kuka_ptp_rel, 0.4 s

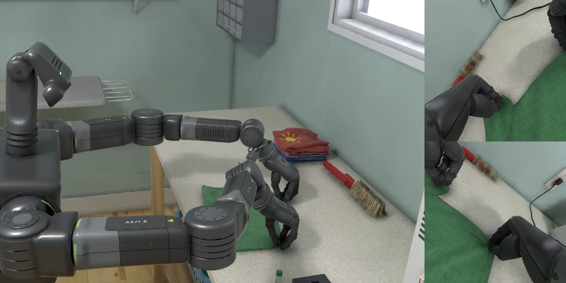R joints 99 15 -97 77 56 -73 78, 633 -29 876, 1 1 -100, 99 -14 1, 0, tips 15 37 125, 21 52 126, 4 51 127, -13 47 122, -28 49 109. L joints 92 23 -84 47 88 -53 -7, 724 159 876, 2 -1 -100, -87 50 -2, 0, tips 14 -39 125, 22 -51 126, 4 -50 125, -12 -47 122, -28 -49 110. Torso joints 216. Base. Camera 131 -1046 1638, 27 88 -40, 96 -28 3

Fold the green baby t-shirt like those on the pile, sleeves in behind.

R: PTP_REL {A1 0.28, A2 3.04, A3 0.20, A4 6.63, A5 -4.35, A6 0.55, A7 5.63}
L: PTP_REL {A1 1.90, A2 5.53, A3 -2.42, A4 9.75, A5 -0.89, A6 2.99, A7 8.30}
